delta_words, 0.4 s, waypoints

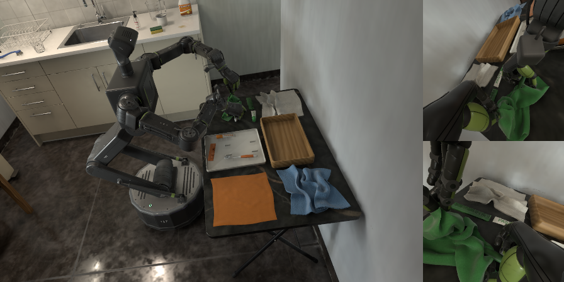R -9 1029 1344, 0 94 34, 100 0 0, 17, tips 17 24 106, 17 69 107, 6 43 74, -10 40 66, -21 39 59. L -20 935 1448, -1 100 1, -79 -1 61, 0, tips 15 -43 124, 17 -57 127, 4 -42 123, -12 -47 122, -28 -49 109. Base. Camera 1029, -10 66 74, 99 15 0

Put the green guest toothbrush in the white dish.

R right 1 away 2 tipaway 0 open 1t500500500i500499501m500500500r500500499l500500500 L right 0 tipaway 0t502485494i503520493m500500500r500500500l501500500 B500500500
